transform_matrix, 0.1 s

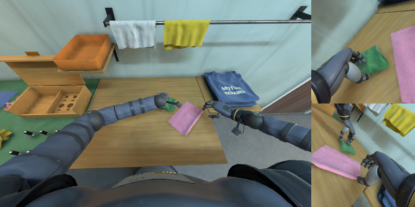R 433 -340 901, 32 23 -92, 74 54 39, 40, tips 15 20 124, 21 74 125, 4 74 126, -12 75 122, -28 77 109. L 545 -87 849, 8 -2 -100, -95 29 -8, 40, tips 15 -19 124, 21 -74 125, 4 -74 125, -12 -75 122, -28 -77 109. Base. Head -3 54. Camera 123 -4 1453, 58 -3 -81, -5 -100 0
right matrix: -0.591 0.741 0.318 0.433 0.807 0.544 0.232 -0.340 -0.001 0.394 -0.919 0.901; gripper: 0.040; thumb: 0.015 0.020 0.124; index: 0.021 0.074 0.125; middle: 0.004 0.074 0.126; ring: -0.012 0.075 0.122; little: -0.028 0.077 0.109
left matrix: -0.291 -0.953 0.079 0.545 -0.957 0.290 -0.023 -0.087 -0.001 -0.082 -0.997 0.849; gripper: 0.040; thumb: 0.015 -0.019 0.124; index: 0.021 -0.074 0.125; middle: 0.004 -0.074 0.125; ring: -0.012 -0.075 0.122; little: -0.028 -0.077 0.109
base: 0.000 0.000 0.000
head: -0.049 0.951

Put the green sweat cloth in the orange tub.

right matrix: -0.591 0.741 0.318 0.433 0.807 0.543 0.231 -0.340 -0.002 0.394 -0.919 0.901; little: -0.027 0.077 0.109
left matrix: -0.307 -0.946 0.100 0.542 -0.952 0.306 -0.034 -0.088 0.001 -0.106 -0.994 0.837; little: -0.028 -0.078 0.109
head: -0.048 0.951
